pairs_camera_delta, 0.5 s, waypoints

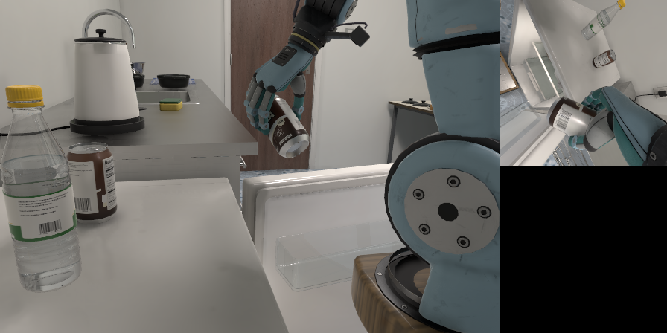R 54 -86 724, -2 82 56, -83 30 -48, 59, tips 16 6 125, 20 81 125, 4 80 125, -12 78 122, -28 76 109. Camera 1100, 1 -96 -28

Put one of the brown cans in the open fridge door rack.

position x=+69 y=+10 z=-9 rotation rx=+19.2 ry=-0.9 rz=+14.2 grip=-15 thumb thumb_x=-2 thumb_y=+40 thumb_z=-8 index index_x=+0 index_y=-22 index_z=-4 middle middle_x=+1 middle_y=-13 middle_z=-3 ring ring_x=+0 ring_y=-5 ring_z=-1 little little_x=+0 little_y=-1 little_z=+0
